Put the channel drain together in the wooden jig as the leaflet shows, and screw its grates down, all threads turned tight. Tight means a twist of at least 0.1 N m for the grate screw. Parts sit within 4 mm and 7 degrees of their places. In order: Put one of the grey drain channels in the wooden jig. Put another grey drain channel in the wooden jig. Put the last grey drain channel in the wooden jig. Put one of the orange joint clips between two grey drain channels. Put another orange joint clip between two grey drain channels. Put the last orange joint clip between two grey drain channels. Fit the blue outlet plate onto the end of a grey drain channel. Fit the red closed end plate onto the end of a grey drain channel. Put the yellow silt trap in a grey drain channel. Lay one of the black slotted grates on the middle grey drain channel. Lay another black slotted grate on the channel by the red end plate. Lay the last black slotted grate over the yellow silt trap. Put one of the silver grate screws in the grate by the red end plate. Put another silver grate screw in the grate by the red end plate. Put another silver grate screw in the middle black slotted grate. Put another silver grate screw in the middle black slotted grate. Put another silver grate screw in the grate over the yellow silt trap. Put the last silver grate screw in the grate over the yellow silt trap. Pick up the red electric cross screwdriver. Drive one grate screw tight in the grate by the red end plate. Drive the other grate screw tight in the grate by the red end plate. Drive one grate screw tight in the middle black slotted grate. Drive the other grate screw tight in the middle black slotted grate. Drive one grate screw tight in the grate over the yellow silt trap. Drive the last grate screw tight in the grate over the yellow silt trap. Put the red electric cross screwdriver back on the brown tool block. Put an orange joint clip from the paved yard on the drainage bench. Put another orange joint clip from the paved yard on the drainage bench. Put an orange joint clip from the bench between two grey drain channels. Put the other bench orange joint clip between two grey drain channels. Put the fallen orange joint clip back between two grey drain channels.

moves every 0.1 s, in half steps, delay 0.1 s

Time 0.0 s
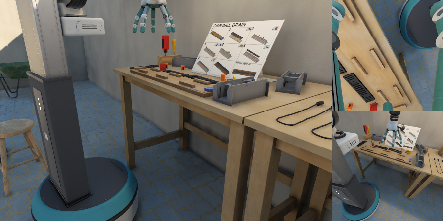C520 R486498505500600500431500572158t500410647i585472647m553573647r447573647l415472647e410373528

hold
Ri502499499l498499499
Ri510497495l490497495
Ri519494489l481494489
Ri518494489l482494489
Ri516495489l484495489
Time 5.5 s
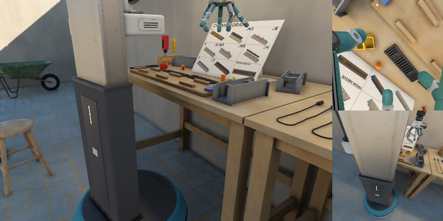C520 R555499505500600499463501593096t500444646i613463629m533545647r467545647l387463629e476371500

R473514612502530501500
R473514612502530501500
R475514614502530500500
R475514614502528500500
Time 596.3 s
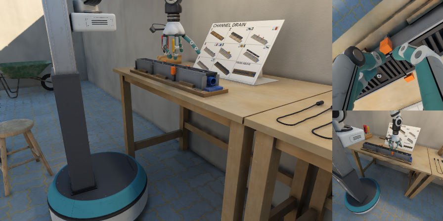C520 R508526518500600500584500555152t500482647i524492649m569595629r432595630l476492650e451380535

R498490499i500500498l499500499
R498496499i499501498l500500498
Rl502500498
Rl502501498
Rt500498500l500500499
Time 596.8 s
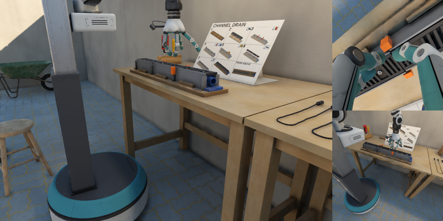C520 R508524518500600500584500554152t500482647i523493647m569595629r432595630l476492647e450380535

Rt500494500l501500499
hold
hold
hold
hold
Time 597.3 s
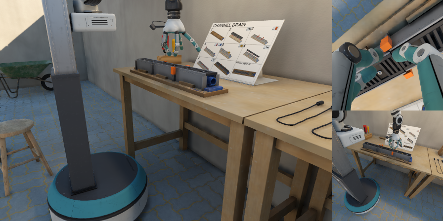C520 R508524518500600500584500555156t500476647i523493647m569595629r432595630l477492647e450380535

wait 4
B498500500
B489499500
B475497500
R493496496500500500500 B463495500
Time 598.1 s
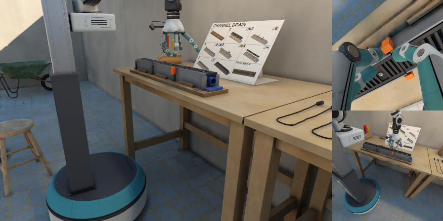C520 R504525516500600500584500555156t500476647i523493647m569595629r432595630l477492647e445380532

B461495500
B470496501
B487498501
hold
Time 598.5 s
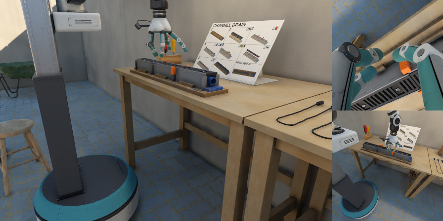C520 R491524507500600500584500555156t500476647i523493647m569595629r432595630l477492647e435380525

hold
hold
hold
hold
